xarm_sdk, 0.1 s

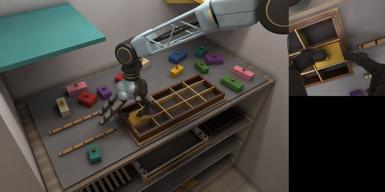R 767 122 83, -10 12 -99, 63 78 3, 33, tips 0 -32 158, 30 124 157, 0 24 160, -30 123 158. Camera 316 611 793, 46 -58 -67, -78 -63 0
arm.set_servo_cartesian([767.3, 121.5, 82.8, 178.2, -8.8, 141.4])
arm.set_gripper_position(185)
arm.move_thumb(0.0, -32.0, 158.2)
arm.move_index(30.3, 124.5, 157.3)
arm.move_middle(0.0, 24.5, 159.9)
arm.move_ring(-30.3, 123.3, 157.7)

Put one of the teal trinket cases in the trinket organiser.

arm.set_servo_cartesian([765.0, 173.9, 86.4, 178.6, -7.1, 142.1])
arm.set_gripper_position(151)
arm.move_thumb(0.0, -26.5, 158.2)
arm.move_index(30.3, 124.4, 157.5)
arm.move_middle(0.0, 24.8, 159.9)
arm.move_ring(-30.3, 123.9, 157.4)
